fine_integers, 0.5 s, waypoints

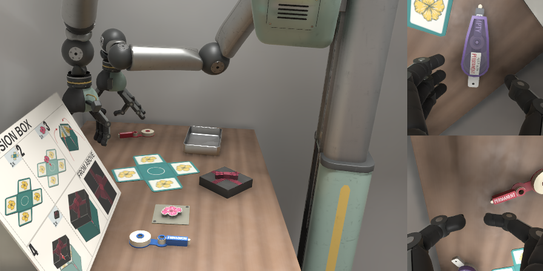R 565 -221 75, 7 -1 -100, -96 -26 -6, 22, tips 0 -21 129, 23 103 129, 0 18 131, -23 103 129. L 543 32 83, -1 0 -100, 69 73 0, 81, tips 0 51 145, 23 -49 147, 0 -49 147, -23 -49 147. Base. Camera 84 1010 504, 13 -93 -35, -99 -16 6
56498,-22115,7453,-24667,18839,-906,2185,0,-2111,12882,2303,10286,12885,0,1844,13071,-2303,10285,12885,54306,3203,8311,-11608,-29095,-27,8144,0,5051,14508,2303,-4863,14660,0,-4863,14660,-2303,-4863,14660,0,0,0

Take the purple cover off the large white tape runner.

56520,-22130,7428,-24672,18841,-905,2185,0,-2138,12797,2303,10212,12900,0,1871,13084,-2303,10212,12900,54207,3108,4591,-11639,-29107,-27,8213,0,5093,14505,2303,-4976,14658,0,-4976,14658,-2303,-4976,14658,24,11,-4
